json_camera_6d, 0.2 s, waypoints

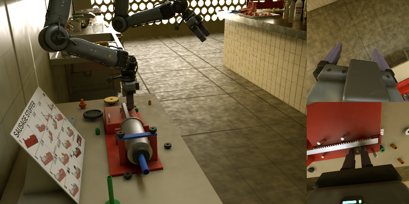R -109 16 1487, 4 93 36, -20 -35 92, 21. L 276 -351 1666, 65 75 13, -34 45 -83, 94. Base. Camera 643, -4 -93 -37
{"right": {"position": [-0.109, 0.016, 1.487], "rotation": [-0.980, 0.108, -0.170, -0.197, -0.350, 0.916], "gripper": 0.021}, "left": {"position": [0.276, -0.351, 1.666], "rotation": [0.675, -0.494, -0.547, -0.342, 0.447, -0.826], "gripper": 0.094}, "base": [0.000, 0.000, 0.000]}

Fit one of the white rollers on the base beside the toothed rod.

{"right": {"position": [-0.109, 0.016, 1.487], "rotation": [-0.979, 0.108, -0.170, -0.198, -0.350, 0.916], "gripper": 0.034}, "left": {"position": [0.276, -0.351, 1.666], "rotation": [0.675, -0.494, -0.547, -0.342, 0.447, -0.826], "gripper": 0.094}, "base": [0.000, 0.000, 0.000]}
